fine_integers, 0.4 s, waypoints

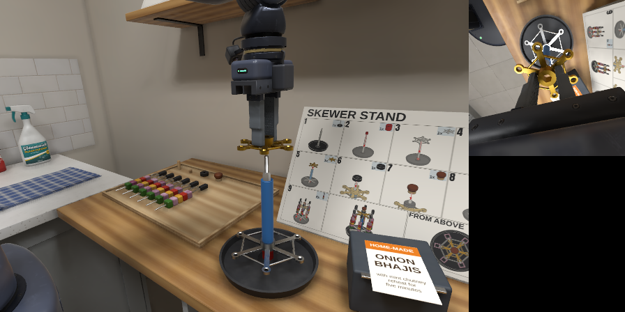R 469 -257 1168, -1 0 -100, 100 3 -1, 29. Base. Camera 103 -505 1272, 72 63 -30, 64 -76 -5
46855,-25748,116793,-21906,-22469,77,2871,0,0,0

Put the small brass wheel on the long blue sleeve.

46290,-26307,116046,-21915,-22472,130,1873,13,18,3
